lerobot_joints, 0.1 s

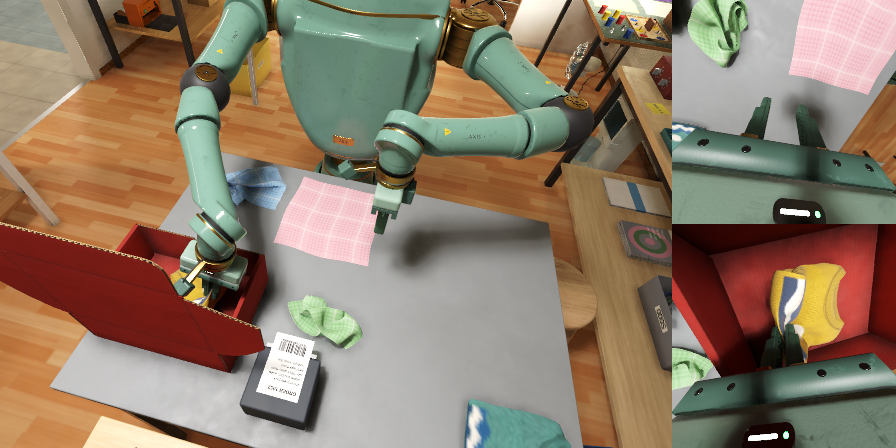R joints 92 4 -109 38 114 -90 62, 654 -156 90, 11 -21 -97, 1 -98 21, 6. L joints 98 38 -90 109 124 -108 15, 461 147 202, 1 0 -100, -100 1 -1, 36. Torso joints 307. Base. Camera 951 135 784, -61 -10 -79, -24 97 6
{"right_j1.pos": 92.3, "right_j2.pos": 4.4, "right_j3.pos": -108.9, "right_j4.pos": 37.8, "right_j5.pos": 114.2, "right_j6.pos": -89.8, "right_j7.pos": 61.8, "right_grip.pos": 6, "left_j1.pos": 98.4, "left_j2.pos": 37.9, "left_j3.pos": -90.4, "left_j4.pos": 108.7, "left_j5.pos": 124.2, "left_j6.pos": -108.3, "left_j7.pos": 14.9, "left_grip.pos": 33, "t1.pos": 307.0, "forward.pos": 0.0, "left.pos": 0.0, "turn_left.pos": 0.0}

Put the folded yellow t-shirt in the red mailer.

{"right_j1.pos": 90.6, "right_j2.pos": 4.4, "right_j3.pos": -107.5, "right_j4.pos": 37.0, "right_j5.pos": 113.3, "right_j6.pos": -86.1, "right_j7.pos": 59.9, "right_grip.pos": 4, "left_j1.pos": 98.4, "left_j2.pos": 37.9, "left_j3.pos": -90.4, "left_j4.pos": 108.7, "left_j5.pos": 124.2, "left_j6.pos": -108.3, "left_j7.pos": 14.9, "left_grip.pos": 33, "t1.pos": 307.1, "forward.pos": 0.0, "left.pos": 0.0, "turn_left.pos": 0.0}
